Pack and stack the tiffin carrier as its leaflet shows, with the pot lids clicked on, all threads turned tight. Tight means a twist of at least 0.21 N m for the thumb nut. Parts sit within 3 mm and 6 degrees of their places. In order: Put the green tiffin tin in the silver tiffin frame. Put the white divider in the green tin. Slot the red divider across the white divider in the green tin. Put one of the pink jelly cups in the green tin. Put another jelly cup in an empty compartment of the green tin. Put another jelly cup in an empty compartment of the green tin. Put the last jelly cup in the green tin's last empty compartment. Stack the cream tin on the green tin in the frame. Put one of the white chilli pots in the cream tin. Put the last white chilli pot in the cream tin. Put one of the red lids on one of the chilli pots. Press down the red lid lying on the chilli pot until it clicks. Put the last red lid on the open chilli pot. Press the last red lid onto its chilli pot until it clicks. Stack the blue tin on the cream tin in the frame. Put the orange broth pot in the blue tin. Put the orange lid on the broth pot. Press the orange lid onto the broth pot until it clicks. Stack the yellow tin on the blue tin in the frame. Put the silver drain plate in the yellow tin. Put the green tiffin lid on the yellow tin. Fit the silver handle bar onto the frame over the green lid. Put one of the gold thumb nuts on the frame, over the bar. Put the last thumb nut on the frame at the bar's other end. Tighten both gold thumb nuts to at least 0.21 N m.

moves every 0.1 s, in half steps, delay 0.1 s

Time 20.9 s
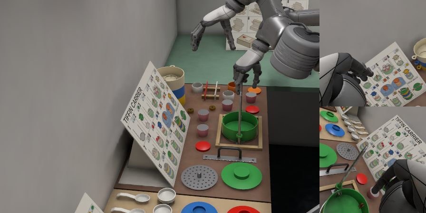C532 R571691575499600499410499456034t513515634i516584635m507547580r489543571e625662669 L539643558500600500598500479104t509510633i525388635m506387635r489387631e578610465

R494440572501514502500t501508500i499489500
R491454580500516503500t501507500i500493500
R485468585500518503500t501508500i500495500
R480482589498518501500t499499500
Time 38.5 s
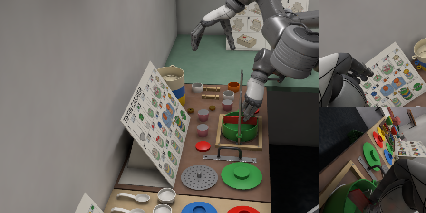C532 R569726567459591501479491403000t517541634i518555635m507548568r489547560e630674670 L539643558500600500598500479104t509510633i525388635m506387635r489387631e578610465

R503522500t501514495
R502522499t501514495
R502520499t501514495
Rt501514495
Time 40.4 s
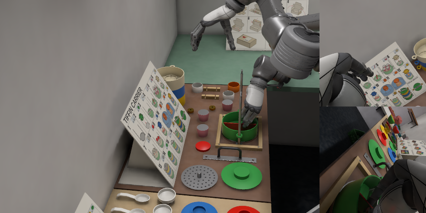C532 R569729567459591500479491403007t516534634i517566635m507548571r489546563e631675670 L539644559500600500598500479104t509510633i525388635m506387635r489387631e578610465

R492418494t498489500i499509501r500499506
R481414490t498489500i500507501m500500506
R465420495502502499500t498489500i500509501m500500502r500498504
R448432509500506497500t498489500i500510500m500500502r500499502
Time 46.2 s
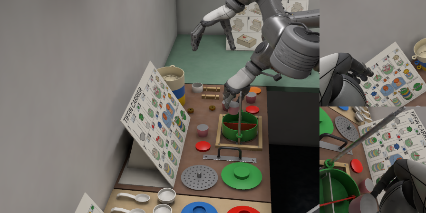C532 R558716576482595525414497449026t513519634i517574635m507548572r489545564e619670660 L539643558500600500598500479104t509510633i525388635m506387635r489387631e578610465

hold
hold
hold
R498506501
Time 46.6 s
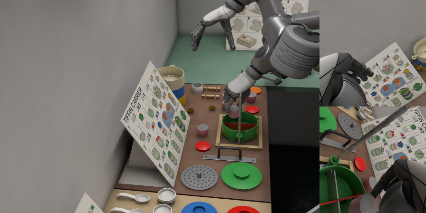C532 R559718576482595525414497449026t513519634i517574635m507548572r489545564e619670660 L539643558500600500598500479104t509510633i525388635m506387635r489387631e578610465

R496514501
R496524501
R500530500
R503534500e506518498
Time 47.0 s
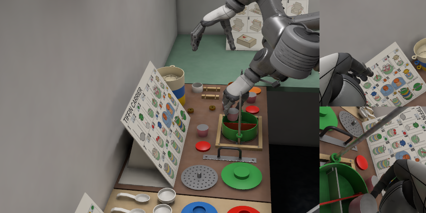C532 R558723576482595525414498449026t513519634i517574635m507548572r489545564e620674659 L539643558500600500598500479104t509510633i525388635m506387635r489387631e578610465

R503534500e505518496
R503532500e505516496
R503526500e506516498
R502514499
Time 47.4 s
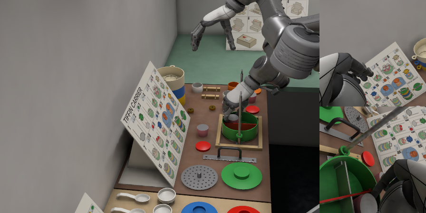C532 R558730576482595525414498449026t513519634i517574635m507548572r489545564e621677659 L539643558500600500598500479104t509510633i525388635m506387635r489387631e578610465

hold
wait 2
R503502500t500504500i500497500
R504502499t500499500i500500501
Ri500501500
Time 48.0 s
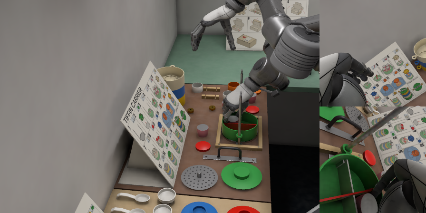C532 R558731576482595525414497448026t513519634i516575635m507548572r489545564e622678659 L539643558500600500598500479104t509510633i525388635m506387635r489387631e578610465

Rt500499500
R503500500t500499500i501501499
R501496502t500498500i501502500
R502484499t499497500i500503500
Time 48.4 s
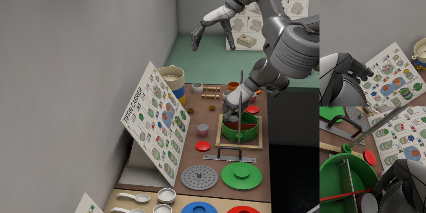C532 R558731576482595525414497449028t513518634i517576635m507548572r489545564e622677659 L539644558500600500598500479104t509510633i525388635m506387635r489387631e578610465

R502470499t500497500i500503500
R502464499t500499500i500504500m500500503r500499503
R503466500t500502500i499504500m500499505r500499505
R503478500t501503500i500503500m500499506r500499506
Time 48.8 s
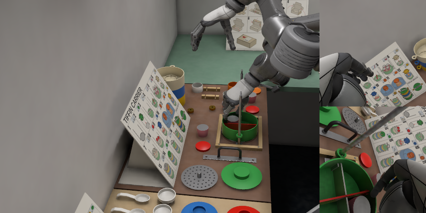C532 R558725576482595525414497448032t513515634i517580635m507548573r489545565e621675659 L539643558500600500598500479104t509510633i525388635m506387635r489387631e578610465

Rt501504500m500500505
R500496500r500499503
hold
Rm500500501
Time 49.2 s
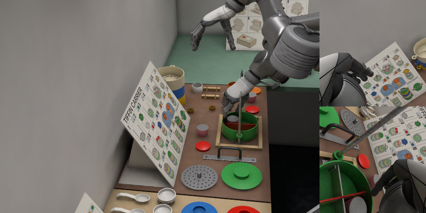C532 R558723576482595525414497449029t513520634i517582635m507547580r489543571e620673660 L539643558500600500598500479104t509510633i525388635m506387635r489387631e578610465

hold
R502492493t499496500i499504500
R498480481497496500500t499492500i500508500
R492464465493488495500
R488450450488480492500
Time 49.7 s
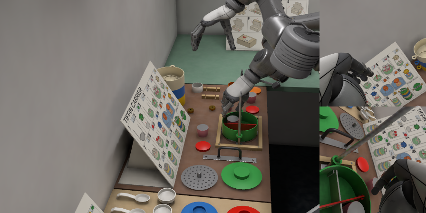C532 R557720572482596522416497445038t512513634i516588635m507547580r489543571e618671658 L539643558500600500598500479104t509510633i525388635m506387635r489387631e578610465

R478448445485476489500e472456482
R465458448484472487500e472452482
R451476463484470487500
R438494481484470484500
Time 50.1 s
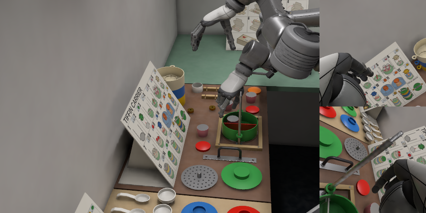C532 R549712561488599510429498430040t512512634i517590635m507547580r489543571e612662654 L539643558500600500598500479104t509510633i525388635m506387635r489387631e578610465

R433512503484470484500
R430526521484470484500
R434538533486472483500
R442548540487474485500
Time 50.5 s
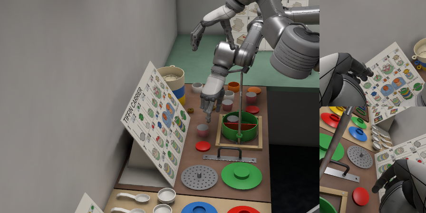C532 R535717564501600498446499416040t512512634i517590635m507547580r489543571e608657649 L539643558500600500598500479104t509510633i525388635m506387635r489387631e578610465

R460550530491480489500
R483544517495490494500
R498530504499496498500
R504512502
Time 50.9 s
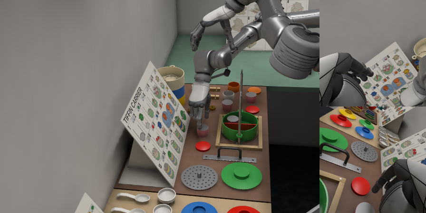C532 R530727568507600494454498411040t512512634i517590635m507547580r489543571e607662644 L538644558500600500598500479104t509510633i525388635m506387635r489387631e578610465

hold
hold
hold
hold
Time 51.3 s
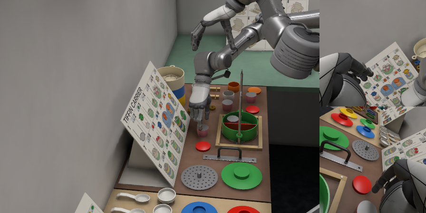C532 R530727568506600494454498411040t512512634i517590635m507547580r489543571e607662644 L539643558500600500598500479104t509510633i525388635m506387635r489387631e578610465

hold
R503498500
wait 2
R502510499t501504500i500496500
R503520497t501505500i500494500
R504522499
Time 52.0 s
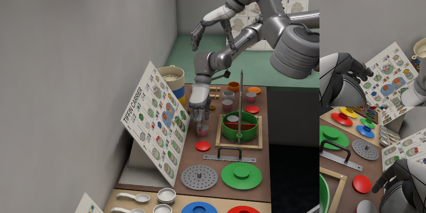C532 R530728568506600494454498411040t512512634i517589635m507547580r489543571e607663644 L539643558500600500598500479104t509510633i525388635m506387635r489387631e578610465

R504520499i499495500
R504514499t500501500i499495500
R502508499t500501500i500496500
R502502499t500502500i500496500
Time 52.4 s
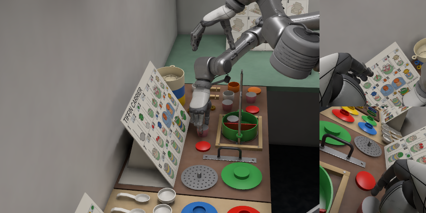C532 R530733568507600494454498411031t513517634i516582635m507547580r489543571e607666643 L539643558500600500598500479104t509510633i525388635m506387635r489387631e578610465

Rt500503500i500496500
Rt501504500i500496500
Rt501504500i500496500
Rt500501500i500499500
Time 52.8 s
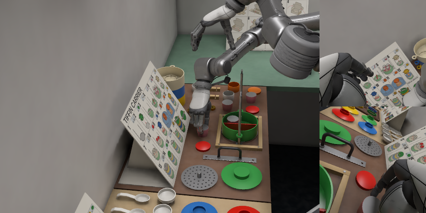C532 R530733568506600494454498411026t514520634i516577635m507547580r489543571e607666643 L539643558500600500598500479104t509510633i525388635m506387635r489387631e578610465

Rt500504499i501495499m500500499r500500499
Rt500505499m500500496r500500497
R503496500t500506499i500494499
R503484500i500495499m500500497r500500497
R506466501m500500497r500500497
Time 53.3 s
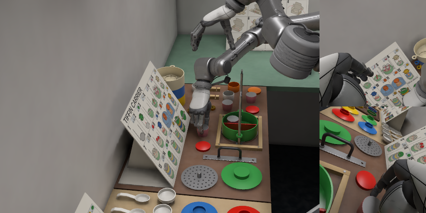C532 R530732568506600494454498411026t514520634i516577635m507547576r489543568e607666643 L539644558500600500598500479104t509510633i525388635m506387635r489387631e578610465

R517446499500504500500m500500497r500500497
R531430500500512500500m500500497r500501497e509458536
R551424505500522500500e519448554
R569424505499528498500e532456564
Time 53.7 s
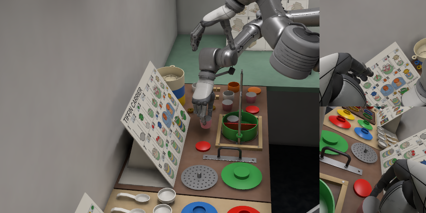C532 R536719568506600494446498416026t514520634i516576635m507547573r489544564e610657652 L539644558500600500598500479104t509510633i525388635m506387635r489387631e578610465

R583432507499532498500
R589440505499534498500
R595458499499534498500
R593472491499534498500
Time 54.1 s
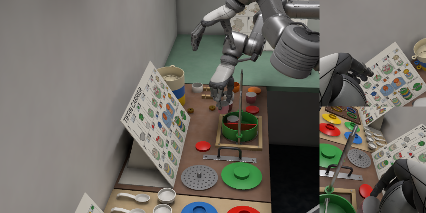C532 R554706569504600492427497431026t514520634i516576635m507547573r489544564e619653665 L539643558500600500598500479104t509510633i525388635m506387635r489387631e578610465

R580494481499528498500
R564516471502522499500
R547540459502518499500
R531552456502514499500
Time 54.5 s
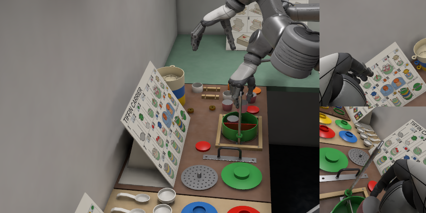C532 R568709563502600491416497446026t514520634i516576635m507547573r489544564e621662665 L539643558500600500598500479104t509510633i525388635m506387635r489387631e578610465

R517550470502508499500
R507540486
R503524497
hold
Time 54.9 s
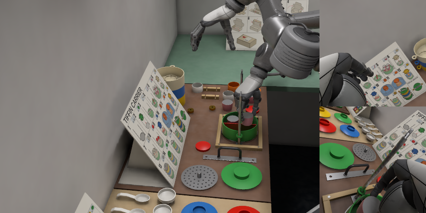C532 R570718559502600492414498449026t514520634i516576635m507547573r489544564e620670661 L539644558500600500598500479104t509510633i525388635m506387635r489387631e578610465

hold
hold
R503502500
R503510500
R503520500
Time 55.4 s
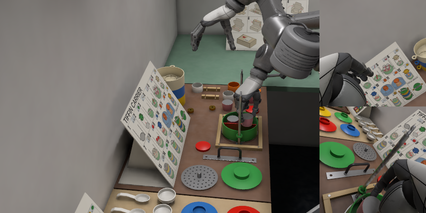C532 R570719559502600492414498449026t514520634i516576635m507547573r489544564e620671661 L539643558500600500598500479104t509510633i525388635m506387635r489387631e578610465

R503528500
R502534499498500501500
R502536499e507522496
R503532500
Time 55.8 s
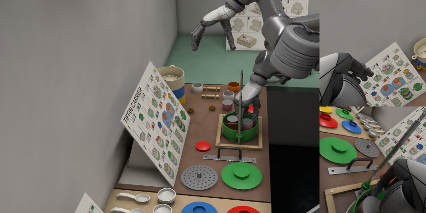C532 R570726559502600491414497449026t514520634i516576635m507547573r489544564e622676660 L539643558500600500598500479104t509510633i525388635m506387635r489387631e578610465

R503526500
R503516500
hold
hold
